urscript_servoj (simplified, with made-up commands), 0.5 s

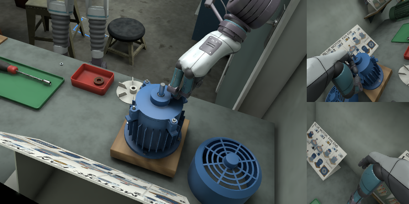R joints 84 37 -62 116 47 -97 64, 682 -69 365, 0 0 -100, 100 0 0, 119, tips 21 -14 152, 30 130 154, 6 130 155. L joints 71 77 -72 97 104 -41 -34, 655 444 177, 6 -6 -100, -73 67 -8, 3, tips 24 -42 133, 26 -76 136, 8 -56 79. Torso joints 539. Base. Camera 1102 328 621, -68 6 -73, -3 99 12
right: servoj([1.4618, 0.6505, -1.0738, 2.0161, 0.8163, -1.6917, 1.1170])
right: rq_move(0)
right: set_thumb([0.021, -0.014, 0.152])
right: set_index([0.030, 0.130, 0.154])
right: set_middle([0.006, 0.130, 0.155])
left: servoj([1.2451, 1.3372, -1.2501, 1.7004, 1.8139, -0.7115, -0.5978])
left: rq_move(248)
left: set_thumb([0.024, -0.042, 0.133])
left: set_index([0.026, -0.076, 0.136])
left: set_middle([0.008, -0.056, 0.079])
set_torso([0.539])
set_base([0.000, 0.000, 0.0000])

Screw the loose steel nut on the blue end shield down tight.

left: servoj([1.2623, 1.3729, -1.2866, 1.8434, 1.2790, -0.6600, 0.1862])
left: rq_move(245)
left: set_index([0.025, -0.079, 0.138])
left: set_middle([0.008, -0.055, 0.079])
set_base([0.000, 0.000, -0.0002])
